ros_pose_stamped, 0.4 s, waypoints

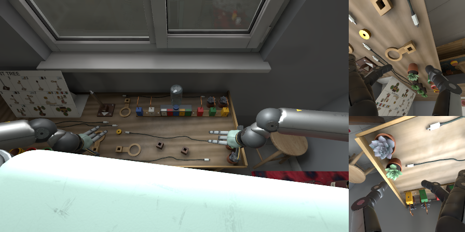R 373 -244 892, 28 -2 -96, 7 100 0, 74, tips 0 -53 145, 23 103 129, 0 38 141, -23 101 130. L 263 465 885, 20 30 -93, -90 44 -5, 72, tips 0 51 145, 23 -102 129, 0 -39 141, -23 -99 132. Base. Camera 118 9 1554, 48 6 -87, 12 -99 0
right_pose: {position: {x: 0.3734, y: -0.2439, z: 0.8921}, orientation: {x: 0.036, y: 0.990, z: -0.004, w: 0.139}}
right_gripper: {position: 0.0735}
right_thumb: {thumb_x: 0.0000, thumb_y: -0.0528, thumb_z: 0.1450}
right_index: {index_x: 0.0230, index_y: 0.1026, index_z: 0.1292}
right_middle: {middle_x: 0.0000, middle_y: 0.0384, middle_z: 0.1410}
right_ring: {ring_x: -0.0230, ring_y: 0.1014, ring_z: 0.1304}
left_pose: {position: {x: 0.2633, y: 0.4652, z: 0.8848}, orientation: {x: -0.524, y: 0.832, z: 0.074, w: 0.168}}
left_gripper: {position: 0.0720}
left_thumb: {thumb_x: 0.0000, thumb_y: 0.0511, thumb_z: 0.1451}
left_index: {index_x: 0.0230, index_y: -0.1022, index_z: 0.1291}
left_middle: {middle_x: 0.0000, middle_y: -0.0386, middle_z: 0.1410}
left_ring: {ring_x: -0.0230, ring_y: -0.0991, ring_z: 0.1323}
base: {forward: 0.0000, left: 0.0000, turn_left: 0.000}

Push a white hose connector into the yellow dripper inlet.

right_pose: {position: {x: 0.3835, y: -0.2383, z: 0.8844}, orientation: {x: 0.241, y: 0.960, z: -0.031, w: 0.143}}
right_gripper: {position: 0.0450}
right_thumb: {thumb_x: 0.0000, thumb_y: -0.0382, thumb_z: 0.1359}
right_index: {index_x: 0.0230, index_y: 0.1027, index_z: 0.1295}
right_middle: {middle_x: 0.0000, middle_y: 0.0213, middle_z: 0.1307}
right_ring: {ring_x: -0.0230, ring_y: 0.1031, ring_z: 0.1295}
left_pose: {position: {x: 0.2528, y: 0.4319, z: 0.8770}, orientation: {x: -0.687, y: 0.702, z: 0.108, w: 0.154}}
left_gripper: {position: 0.0443}
left_thumb: {thumb_x: 0.0000, thumb_y: 0.0372, thumb_z: 0.1339}
left_index: {index_x: 0.0230, index_y: -0.1023, index_z: 0.1291}
left_middle: {middle_x: 0.0000, middle_y: -0.0220, middle_z: 0.1307}
left_ring: {ring_x: -0.0230, ring_y: -0.1023, ring_z: 0.1294}
base: {forward: 0.0000, left: 0.0001, turn_left: 0.000}
